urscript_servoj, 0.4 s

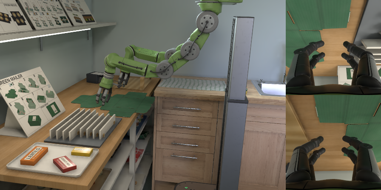R joints 9 24 22 53 151 102 49, 663 -278 954, 25 0 -97, -1 100 0, 49, tips 18 -33 147, 18 32 147, -18 32 147, -18 -32 147. L joints 0 27 10 66 146 107 55, 656 193 955, 24 -1 -97, 3 100 0, 49, tips 18 33 147, 18 -32 146, -18 -32 146, -18 32 146. Torso joints 845. Base. Camera 81 1855 1477, 19 -95 -27, -98 -20 2
servoj([0.1561, 0.4241, 0.3844, 0.9166, 2.6333, 1.7742, 0.8534]) # right
rq_move(157) # right
set_thumb([0.018, -0.033, 0.147]) # right
set_index([0.018, 0.032, 0.147]) # right
set_middle([-0.018, 0.032, 0.147]) # right
set_ring([-0.018, -0.032, 0.147]) # right
servoj([-0.0071, 0.4727, 0.1724, 1.1472, 2.5477, 1.8734, 0.9536]) # left
rq_move(157) # left
set_thumb([0.018, 0.033, 0.147]) # left
set_index([0.018, -0.032, 0.146]) # left
set_middle([-0.018, -0.032, 0.146]) # left
set_ring([-0.018, 0.032, 0.146]) # left
set_torso([0.845])
set_base([0.000, 0.000, 0.0000])

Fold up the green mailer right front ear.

servoj([0.1561, 0.4242, 0.3840, 0.9172, 2.6342, 1.7717, 0.8540]) # right
rq_move(154) # right
set_index([0.018, 0.033, 0.147]) # right
set_middle([-0.018, 0.033, 0.147]) # right
set_ring([-0.018, -0.033, 0.147]) # right
servoj([-0.0065, 0.4732, 0.1676, 1.1469, 2.5503, 1.8541, 0.9989]) # left
rq_move(154) # left
set_index([0.018, -0.033, 0.146]) # left
set_middle([-0.018, -0.033, 0.146]) # left
set_ring([-0.018, 0.033, 0.146]) # left
